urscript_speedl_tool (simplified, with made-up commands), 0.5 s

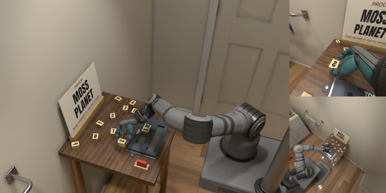R -90 953 811, -21 77 -60, -92 6 39, 16, tips 13 19 104, 12 58 105, 5 37 54. Base. Camera 1021, 0 66 75, 100 -1 0

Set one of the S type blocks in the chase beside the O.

speedl(in_tool([-0.133, -0.086, -0.101, 0.16, 0.00, 0.04]), a=5)
rq_move(251)
set_thumb([0.000, 0.000, 0.000])
set_index([0.000, 0.000, 0.000])
set_middle([0.000, 0.000, 0.000])
set_base([0.000, 0.000, 0.000])
